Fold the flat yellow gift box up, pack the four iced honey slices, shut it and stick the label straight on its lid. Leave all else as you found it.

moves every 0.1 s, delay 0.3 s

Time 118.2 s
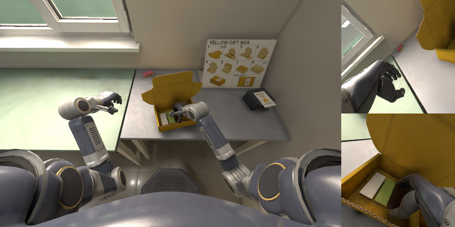C558 R511655342483598496477500597074t516503625i521592626m504592625r487589622l473589609e566630256 L432630343503599516482517403031t514476624i521430625m504429625r487429622l472427609e445631254 E500558

Rt500503500i500499500m500499500r500499500
R501500499t500499500i500501500m500501500r500501500l500501500
Rt500498500i500502500m500502500r500503500
Rt500497500i500503500m500503500r500504500l500502499
Rt500496500i500504500m500504500r500505500l500504498
Rt500491500i500508500m500508500r500512500l500512495
Rt499492500i500506500r500510500l500509496
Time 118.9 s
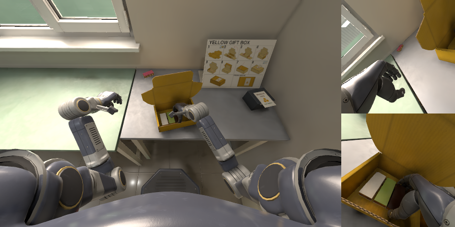C558 R512656342483598496477500597078t516501624i521594625m504594625r487590621l473590609e566630255 L432630343503599516482517403031t514476624i521430625m504429625r487429622l472427609e445631255 E500558

Rl500506498
Rl499502499
hold
R500499499
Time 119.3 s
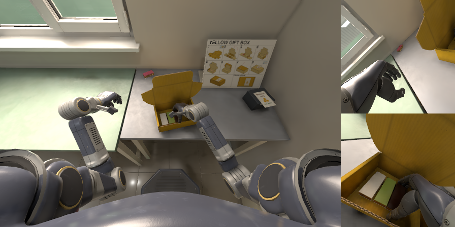C558 R512656342483598496477500597095t515492624i521603625m504601626r487602622l473600604e566630255 L432630343503599516482517403031t514476624i521430625m504429625r487429622l472427609e445631254 E500558

R500496499
R500485499
R501473498
R501461497
